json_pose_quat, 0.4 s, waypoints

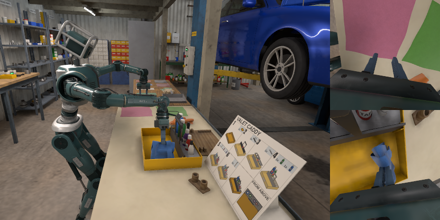R 536 -510 104, 0 -30 -95, -2 -95 30, 4. L 488 235 150, -1 -1 -100, 100 -2 -1, 40. Base. Camera 363 -1432 588, 18 93 -31, 98 -17 4
{"right": {"position": [0.536, -0.510, 0.104], "rotation": [0.154, 0.988, -0.011, 0.002], "gripper": 0.004}, "left": {"position": [0.488, 0.235, 0.150], "rotation": [0.001, 0.713, 0.701, -0.006], "gripper": 0.040}, "base": [0.000, 0.000, 0.000]}

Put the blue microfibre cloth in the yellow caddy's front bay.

{"right": {"position": [0.537, -0.468, 0.067], "rotation": [0.252, 0.968, -0.010, 0.000], "gripper": 0.005}}
